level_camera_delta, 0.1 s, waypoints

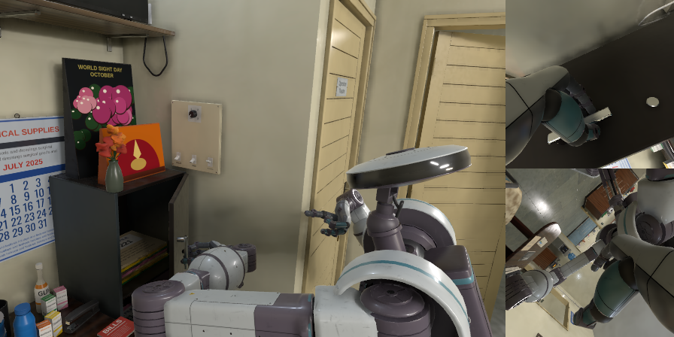R 252 458 1105, -92 -11 -39, 36 21 -91, 61, tips 22 2 153, 21 111 155, 8 55 93. L -214 643 1152, -98 21 -4, 4 0 -100, 23, tips 22 -33 154, 29 -77 155, 6 -76 154. Camera 1678, 1 24 97, 100 -5 0

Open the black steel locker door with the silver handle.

R475589476481506501497t500501500i500499500m500500500 L516495497500501500530t499515499i501483500m500483500
